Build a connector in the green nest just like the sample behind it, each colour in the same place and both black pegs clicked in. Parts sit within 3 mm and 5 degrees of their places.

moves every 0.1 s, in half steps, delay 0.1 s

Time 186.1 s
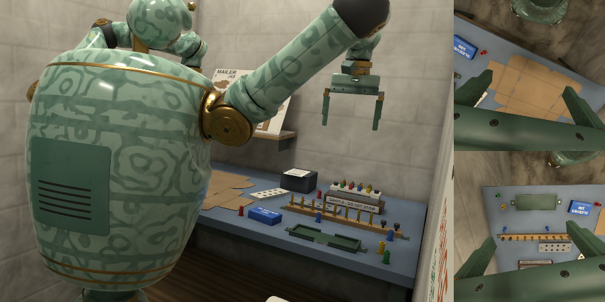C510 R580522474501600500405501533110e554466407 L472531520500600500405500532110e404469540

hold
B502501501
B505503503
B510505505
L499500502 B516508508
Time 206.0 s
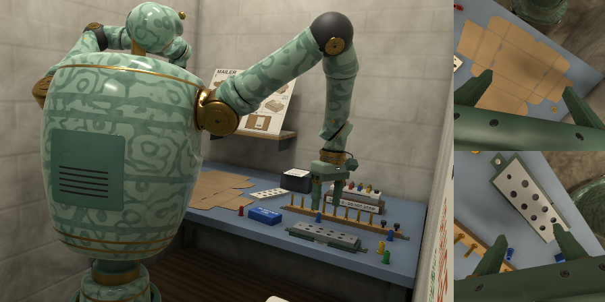C510 R576580496500600499408500462072e556471450 L457531553500600500402500522110e387469566

R493500593500558500500
R486498590500560500500
R480500590500558500500
R475500589502558500500
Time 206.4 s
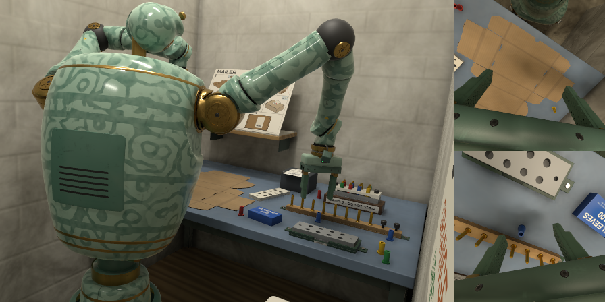C510 R573580513500600499400500500072e561471468 L457531553500600500402500522110e388469566

R471498588502558500460
R464498586502558500460
R458502579502556500460e500504570
R465514558502540500484e510522545
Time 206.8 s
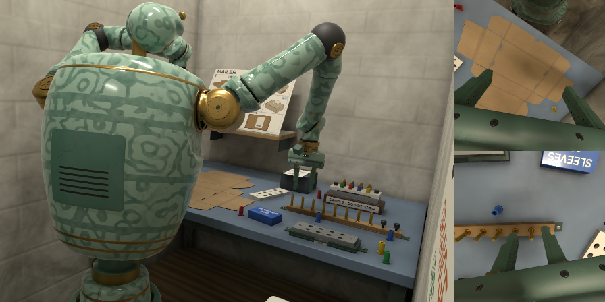C510 R565581532500600499410500543027e561470486 L457531553500600500402500522110e388469566

R480526534502522501500e511524534
R491522515e507516521
R497506503502502500500e503506505
hold
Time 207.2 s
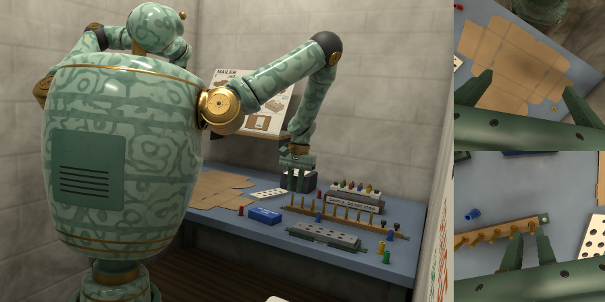C510 R563585537500600500415500552020e563474491 L458531553500600500402500522110e388469566

hold
R500500500
hold
R500506502
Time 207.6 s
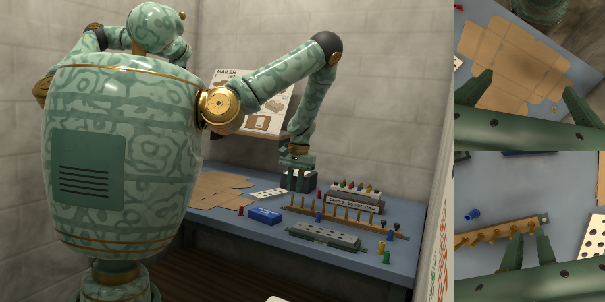C510 R563585537500600500414500552020e563474491 L457531553500600500402500522110e387469566

R500522506
R500534508
R501536504
R500526500
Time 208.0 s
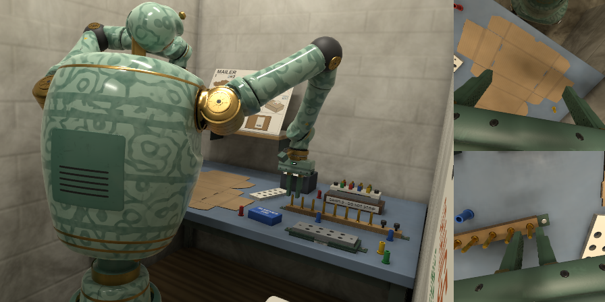C510 R563591538500600500414500552020e564478496 L458531553500600500402500522110e387469566

R500512498
hold
hold
R500498500500500500480
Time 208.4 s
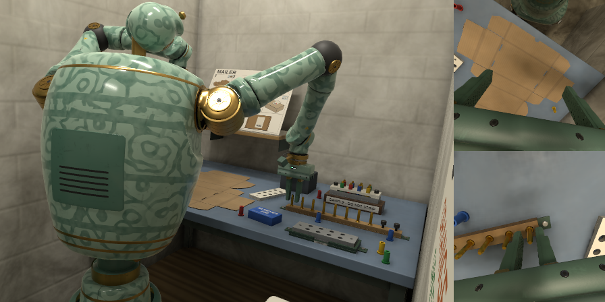C510 R563593538500600500414500552018e564479497 L457531553500600500402500522110e387469566

hold
hold
hold
R500492498
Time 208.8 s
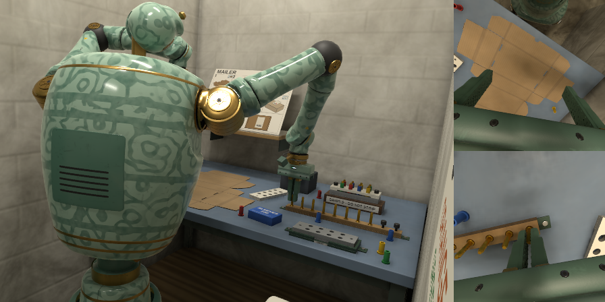C510 R563593538500600500414500552006e564479497 L457531553500600500402500522110e387469566

R500476498
R498458500
R498444500
R500440485
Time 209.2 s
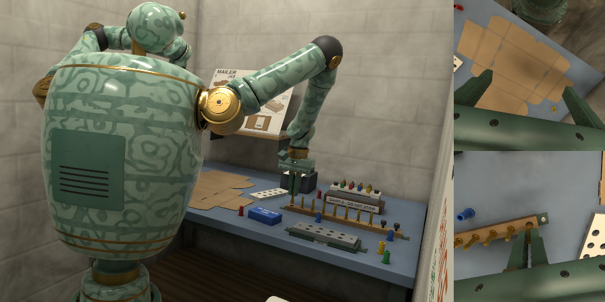C510 R563583538500600500414500552006e563474492 L457531553500600500402500522110e387469566

R505446455
R508460426
R509482405e481474424
R510496396
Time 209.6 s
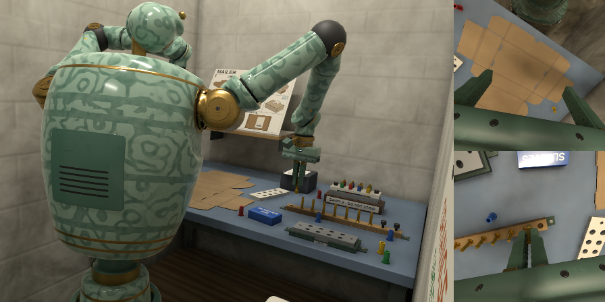C510 R564576524500600501415499552006e559468475 L457531553500600500402500522110e387469566

R510500394
R509500392
R511500392
R510508402
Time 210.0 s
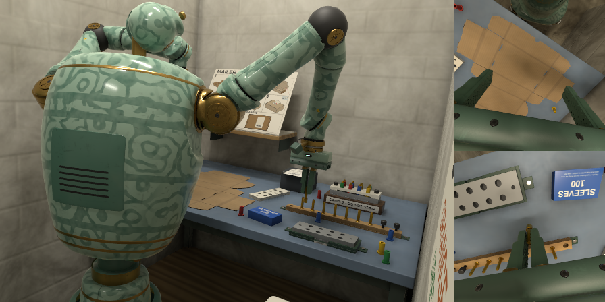C510 R567576501500600501415499552006e553464458 L457531553500600500402500522110e387469566

R507524424
R505540449
R502550477
R500544494
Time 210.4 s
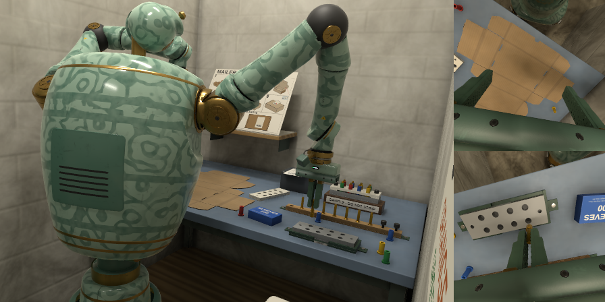C510 R568584490499600500415499552006e555467455 L457531553500600500402500522110e387469566

R500522498
hold
hold
hold
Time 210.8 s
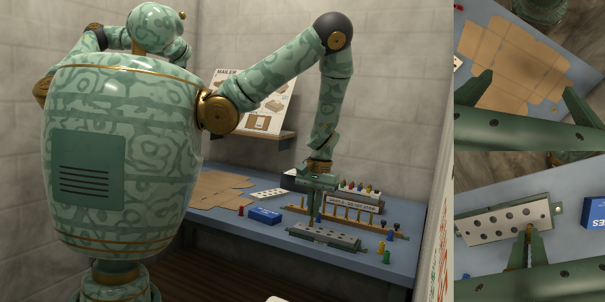C510 R568587489500600500415500552006e557469457 L457531553500600500402500522110e387469566

R500500500
R498502500
R498506500
R498508500
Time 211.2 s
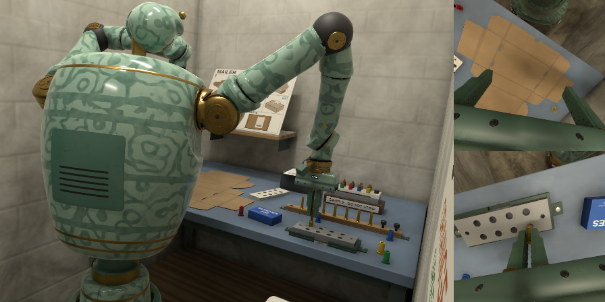C510 R568588489500600500415500552006e557469457 L457531553500600500402500522110e388469566

R500510500
R500510498
R500508498
R500508498
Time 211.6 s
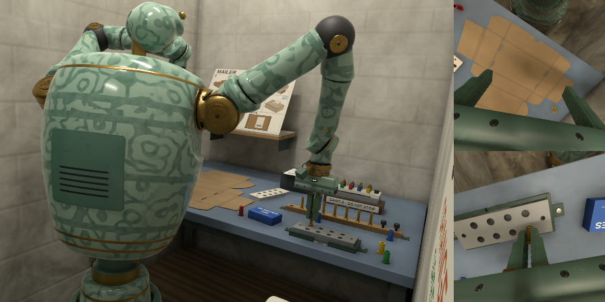C510 R568590489500600500415500552006e559471459 L457531553500600500402500522110e387469566

R500506500
hold
hold
R498500499500498500510
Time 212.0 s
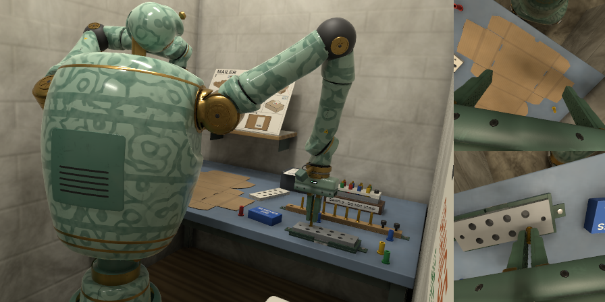C510 R568591489500600500415500552006e559471459 L457531553500600500402500522110e387469566

hold
R500498500500500500500
R500486500
R500472502500500500503
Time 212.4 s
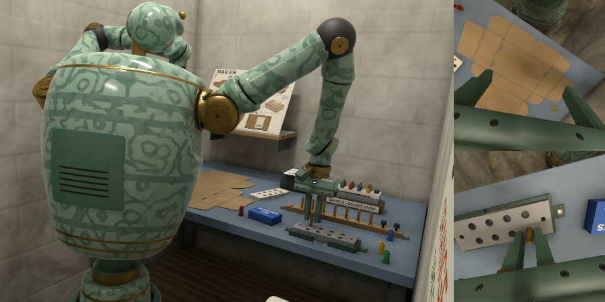C510 R568590489500600500414500552016e559471459 L458531553500600500402500522110e387469566

R501466512
R501468527
R502478557
R506492587
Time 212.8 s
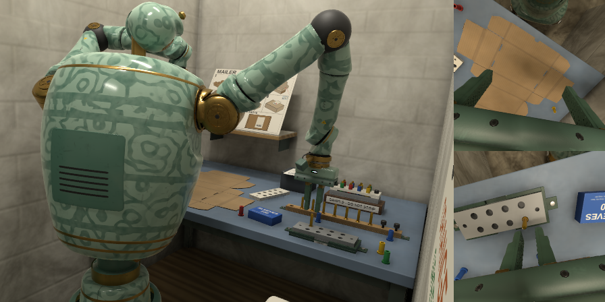C510 R568584496500600500414500551019e557468460 L457531553500600500402500522110e387469566

R508500601
R506500604
R506500604
R506500602
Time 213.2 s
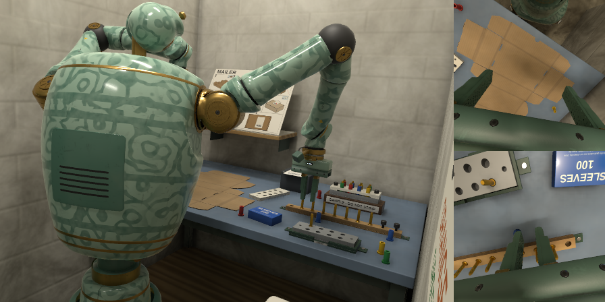C510 R570584519500600499414500551019e564475472 L457531553500600500402500522110e388469566

R505500585
R504498563
R503498534
hold
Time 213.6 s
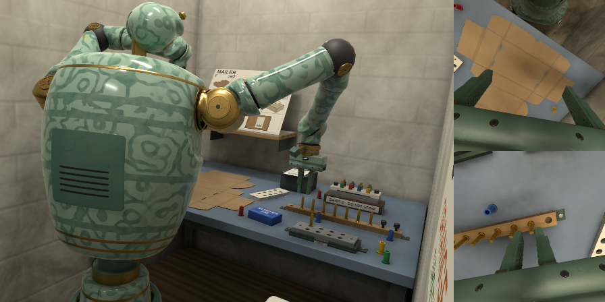C510 R570584534499600499414500551019e568480481 L457531553500600500402500522110e388469566

hold
R500500500
hold
R500500500
R500514498
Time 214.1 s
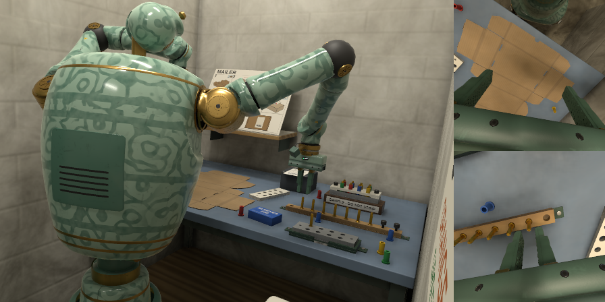C510 R570584534500600500414500551019e568480481 L457531553500600500402500522110e387469566

R501532498
R502540500
R500538500
R498522500
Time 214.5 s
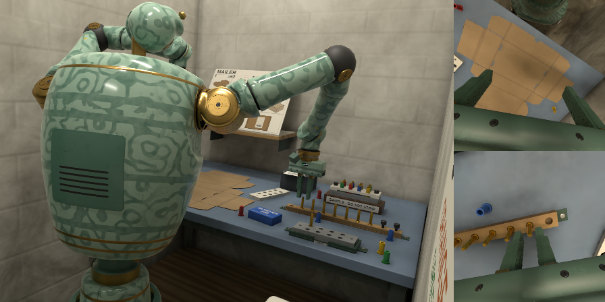C510 R571591534499600500414500551019e570485483 L458531553500600500402500522110e387469566

R500506498
hold
R500498500502500500480
hold
